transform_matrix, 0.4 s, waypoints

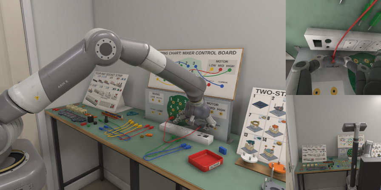R 842 -181 59, 52 17 -84, -18 98 8, 4, tips 0 -15 158, 30 126 156, 0 13 160, -30 124 158. Base. Camera 47 -651 416, 65 73 -22, 75 -66 -1
matrix: -0.832 -0.182 0.524 0.842 -0.110 0.980 0.165 -0.181 -0.544 0.080 -0.835 0.059; gripper: 0.004; thumb: 0.000 -0.015 0.158; index: 0.030 0.126 0.156; middle: 0.000 0.013 0.160; ring: -0.030 0.124 0.158
base: 0.000 0.000 0.000

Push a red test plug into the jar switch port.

matrix: -0.831 -0.183 0.525 0.848 -0.112 0.980 0.164 -0.180 -0.545 0.078 -0.835 0.058; gripper: 0.000; thumb: 0.000 -0.007 0.153; index: 0.030 0.126 0.155; middle: 0.000 0.000 0.153; ring: -0.030 0.128 0.154
